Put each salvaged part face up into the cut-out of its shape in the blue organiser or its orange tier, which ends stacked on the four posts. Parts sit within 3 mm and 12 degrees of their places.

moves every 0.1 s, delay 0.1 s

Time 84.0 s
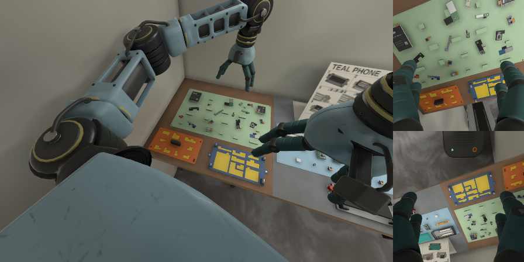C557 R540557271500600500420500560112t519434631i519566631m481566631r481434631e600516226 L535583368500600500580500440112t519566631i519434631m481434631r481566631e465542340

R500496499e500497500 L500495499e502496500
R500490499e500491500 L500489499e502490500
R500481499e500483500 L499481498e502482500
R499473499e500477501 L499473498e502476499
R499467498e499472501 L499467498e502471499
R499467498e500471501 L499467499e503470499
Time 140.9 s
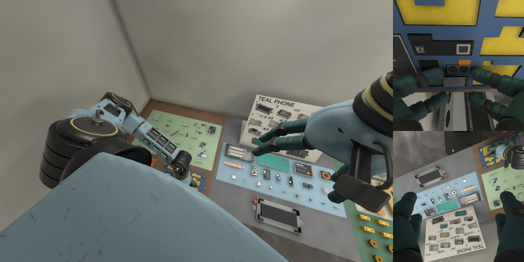C557 R540557271500600500420500560112t519434631i519566631m481566631r481434631e600516226 L477677280493595468596497472031t519522609i519475609m481480609r481521609e425583327

L506484512502512500500t500497500i500504500m500502500r500497500
L513483525503524500500
L519483537504536499500r500498500
L525484549504547498500i500501499
L528484555505554498500t500498499i500504498m500504498r500496498
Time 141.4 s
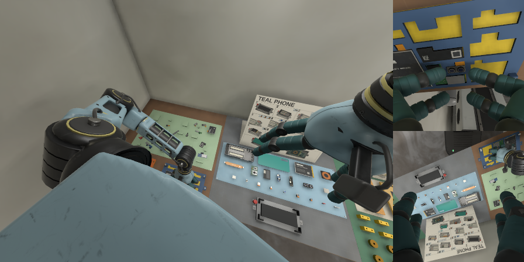C557 R540557271500600500420500560112t519434631i519566631m481566631r481434631e601516226 L480672286488595473588498453024t519519609i519478609m481481609r481518609e428580330

L529485559505557497500t500499500i500503500m500501500r500499500
L529487560505558496500i500503500r500500501e533483516
L528490559504557496500t500501501m500499501r500502501e528483514
L526492556503555496500t500501500
L523494550502548496500r500501500
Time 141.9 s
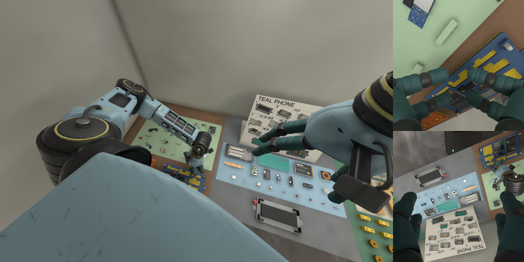C557 R540557271500600500420500560112t519434631i519566631m481566631r481434631e600516226 L490667308479597491534499406020t519518609i519481609m481483609r481517609e439575336

L519496542501540496500
L514499530501530497500
L509501521501520498500
L505502511501512499500
hold
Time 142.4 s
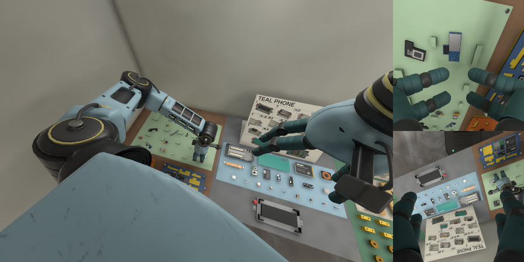C557 R540556271500600500420500560112t519434631i519566631m481566631r481434631e600516226 L498665324482598503483500401021t519518609i519482609m481482609r481518609e444571338

hold
hold
hold
L501505498
L503512498
